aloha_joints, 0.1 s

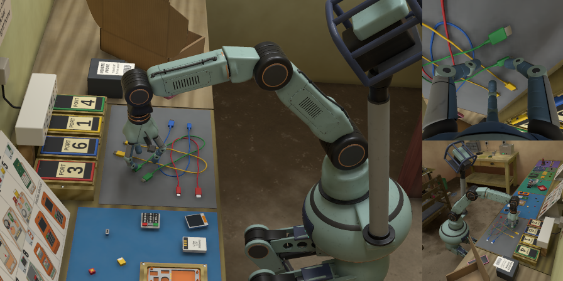R joints -10 25 66 -8 81 20, 567 65 29, -8 -10 -99, 99 -16 -7, 49, tips 0 -32 146, 28 16 147, -28 16 147. Torso joints 20. Base. Camera 556 1529 1227, -9 -79 -61, -99 5 9
[-0.170, 0.435, 1.146, -0.131, 1.421, 0.347, 0.34, 0.000, -0.032, 0.146, 0.028, 0.016, 0.147, -0.028, 0.016, 0.147, 0.020, 0.000, 0.000, 0.000]

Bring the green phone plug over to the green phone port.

[-0.170, 0.436, 1.151, -0.132, 1.414, 0.348, 0.35, 0.000, -0.032, 0.146, 0.029, 0.017, 0.146, -0.029, 0.016, 0.146, 0.020, 0.000, 0.000, 0.000]
